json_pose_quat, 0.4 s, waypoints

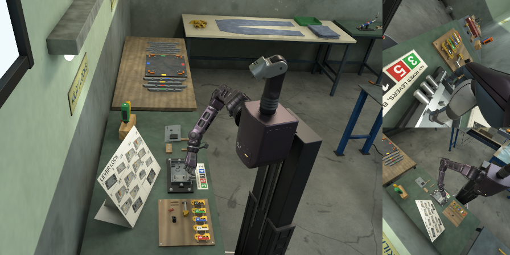R 201 -329 48, 22 -7 -97, 26 97 -1, 43, tips 13 2 105, 12 79 105, 5 37 54, -9 35 48, -19 35 43. Base. Camera 721 871 1270, -32 -75 -58, -94 34 7
{"arm": {"position": [0.201, -0.329, 0.048], "rotation": [0.117, 0.130, 0.985, -0.019], "gripper": 0.043, "thumb": [0.013, 0.002, 0.105], "index": [0.012, 0.079, 0.105], "middle": [0.005, 0.037, 0.054], "ring": [-0.009, 0.035, 0.048], "little": [-0.019, 0.035, 0.043]}, "base": [0.000, 0.000, 0.000]}

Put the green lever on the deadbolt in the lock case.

{"arm": {"position": [0.201, -0.328, 0.056], "gripper": 0.045, "thumb": [0.013, 0.001, 0.105], "middle": [0.005, 0.037, 0.061], "ring": [-0.009, 0.034, 0.054], "little": [-0.018, 0.033, 0.049]}}
